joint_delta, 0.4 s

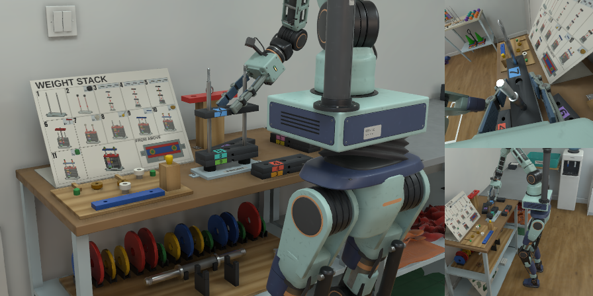R joints 23 42 -3 115 -126 -66 23, 426 31 181, 1 79 -61, 100 -1 0, 55. Torso joints 429. Base. Camera -869 950 502, 79 -55 -27, -57 -82 0

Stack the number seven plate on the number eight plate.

R512616514465532551428490 B500500500
